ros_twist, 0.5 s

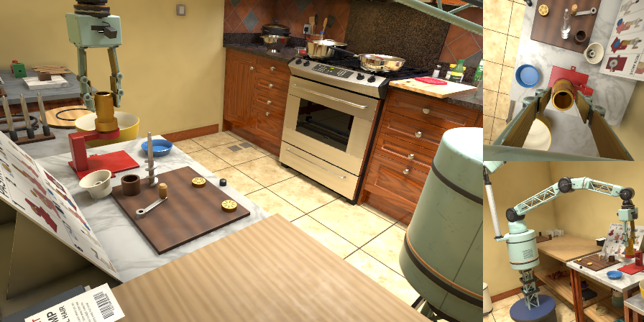R -929 -491 998, 0 0 -100, 10 -100 0, 66. Base. Camera 64 -814 1299, -66 61 -44, 65 76 7

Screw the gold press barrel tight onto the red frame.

twist: {linear: {x: 0.000, y: 0.000, z: -0.002}, angular: {x: 0.00, y: 0.00, z: 0.21}}
gripper: {position: 0.038}
cmd_vel: {linear: {x: 0.000, y: 0.000}, angular: {z: 0.000}}
